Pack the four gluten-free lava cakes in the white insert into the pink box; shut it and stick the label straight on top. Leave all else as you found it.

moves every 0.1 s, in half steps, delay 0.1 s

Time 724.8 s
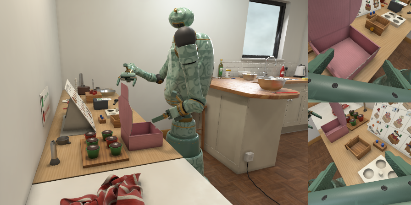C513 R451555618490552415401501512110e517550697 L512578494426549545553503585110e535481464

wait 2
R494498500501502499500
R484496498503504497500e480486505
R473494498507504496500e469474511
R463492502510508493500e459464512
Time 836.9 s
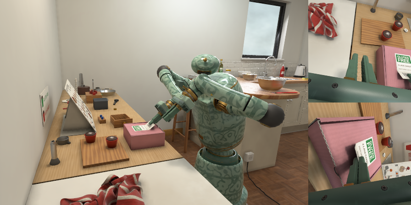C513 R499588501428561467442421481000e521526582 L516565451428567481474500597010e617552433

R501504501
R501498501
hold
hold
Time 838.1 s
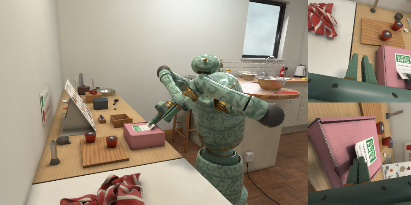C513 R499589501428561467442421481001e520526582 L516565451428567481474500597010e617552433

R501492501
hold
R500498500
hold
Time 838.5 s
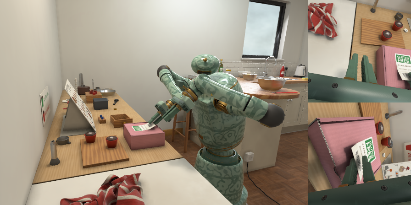C513 R499588501428561467442421481013e520526582 L516565451428567481474500597010e617552433

hold
R504498501
R513496504
R524494507
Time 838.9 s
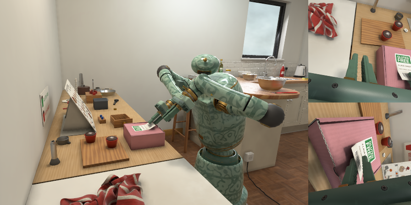C513 R499588501428561467442421481013e521526582 L516565451428567481474500597010e617552433

R530492510
R524488510
R511482506
R496478499
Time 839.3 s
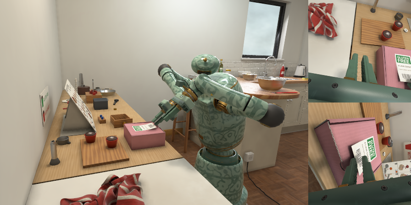C513 R504586503428561467442421481013e522523582 L516565451428567481474500597010e617552433

R476494484
R462514473
R473526481
R492528494
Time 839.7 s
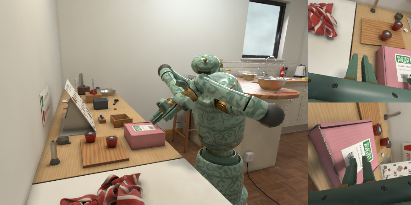C513 R499585500428561468441421481013e522525581 L516565451428567481474500597010e617552433

R501516501
hold
R501504501
hold
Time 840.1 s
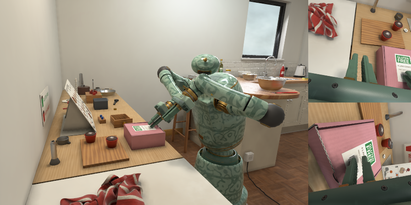C513 R498589499428561467442421481012e521527580 L516565451428567481474500597010e617552433

R501502501
R501490501
R496478499
R466480488
R441494480
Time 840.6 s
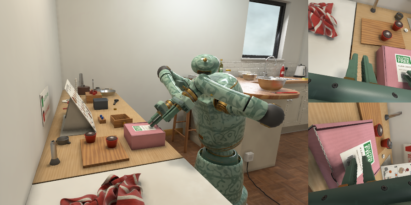C513 R498587499428561467442421481013e521526581 L516566451428567481474500597010e617552433

R456514487
R486526497
R501516501
R503506500
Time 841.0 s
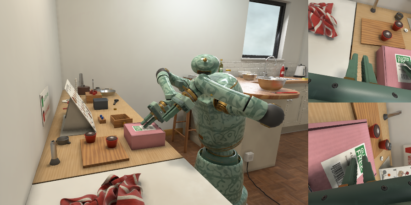C513 R489588496428561468442421481012e519531581 L516565451428567481474500597010e617552433

R503492500
R496480499
R466480488
R441494480
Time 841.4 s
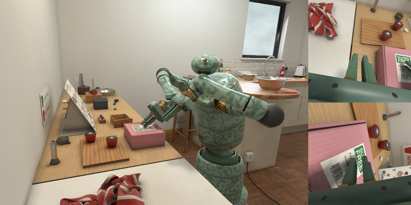C513 R489587496428561467442421481013e519530581 L516566451428567481474500597010e617552433

R456514484
R487522496
R501514501
hold
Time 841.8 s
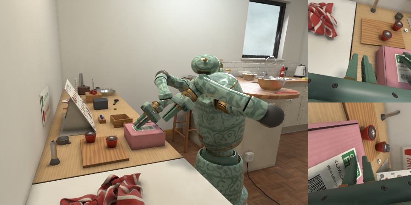C513 R480588493428561467441421481012e518534580 L516565451428567481474500597010e617552433

hold
R506472503501500499505
R513438507501500499516
R524416513
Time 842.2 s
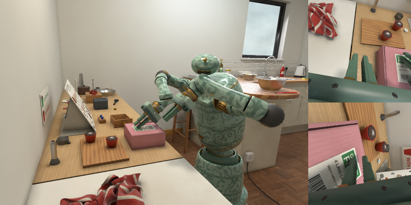C513 R480586493428561467442421481017e518533580 L516566451428567481474500597010e617552433

R534412517500500500512
R538410519
R535418516
R523450512
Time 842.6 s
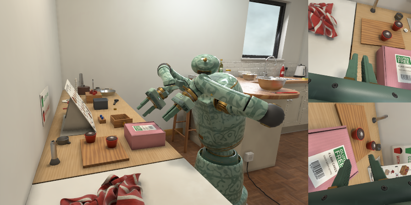C513 R487567496428561467442421481040e522521585 L516565451428567481474500597010e617552433

R508484506
R500498500
hold
hold
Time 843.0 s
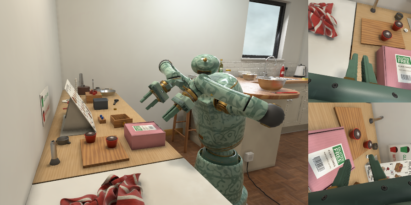C513 R490561498428561467441421481040e524517586 L516566451428567481474500597010e617552433

hold
hold
hold
hold
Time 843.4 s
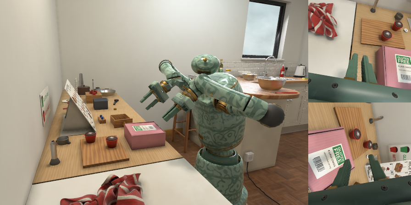C513 R490561498428561467441421481040e524517586 L516565451428567481474500597010e617552433

hold
hold
hold
hold
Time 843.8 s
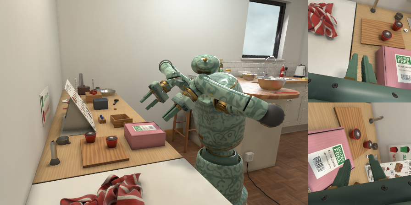C513 R490561498428561467441421481040e524517586 L516565451428567481474500597010e617552433

done
